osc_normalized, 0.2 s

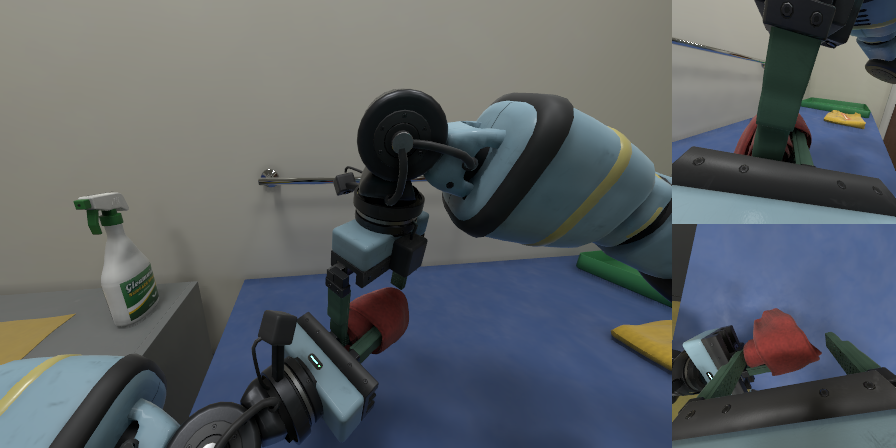R 525 -98 182, 21 1 -98, 56 -82 11, 110. L 518 -106 157, 56 -82 12, -81 -57 -17, 12. Base. Head -8 18. Camera 265 -13 375, 94 -13 -31, -14 -99 0

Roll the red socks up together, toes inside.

[0.000, 0.000, 0.000, 0.000, 0.000, 0.000, -1.00, -0.011, 0.016, 0.006, 0.000, 0.000, 0.000, 0.79, 0.000, 0.000, 0.000, 0.000, 0.000]
